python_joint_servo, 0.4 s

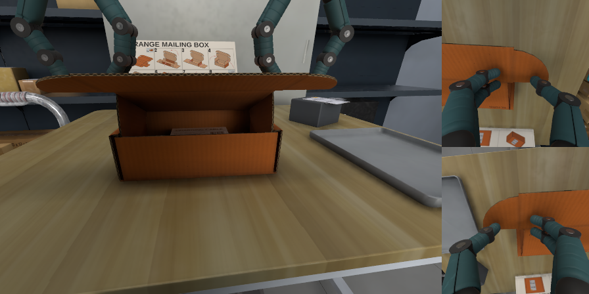R joints 122 70 -73 114 -76 90 162, 469 -144 173, 1 3 -100, 0 100 3, 50, tips 0 -34 145, 12 33 147, -12 33 146. L joints 123 67 -74 113 -76 90 164, 468 127 173, 1 -2 -100, 0 100 -2, 50, tips 0 34 146, 12 -33 146, -12 -33 147. Torso joints 339. Base. Head -6 22. Camera 182 -10 177, 92 -10 -37, -10 -99 0
right.servo_j([2.121, 1.217, -1.281, 1.990, -1.332, 1.571, 2.833])
right.gripper.move(0.050)
right.move_thumb(0.000, -0.034, 0.145)
right.move_index(0.012, 0.033, 0.147)
right.move_middle(-0.012, 0.033, 0.146)
left.servo_j([2.146, 1.161, -1.297, 1.968, -1.331, 1.578, 2.865])
left.gripper.move(0.050)
left.move_thumb(0.000, 0.034, 0.146)
left.move_index(0.012, -0.033, 0.146)
left.move_middle(-0.012, -0.033, 0.147)
torso.move(0.339)
base.move(0.000, 0.000, 0.000)
head.move(-0.104, 0.383)

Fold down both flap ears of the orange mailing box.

right.servo_j([1.853, 1.418, -1.283, 2.164, -1.408, 1.120, 2.714])
right.gripper.move(0.051)
left.servo_j([1.883, 1.359, -1.300, 2.155, -1.435, 1.139, 2.768])
left.move_index(0.012, -0.033, 0.147)
torso.move(0.337)
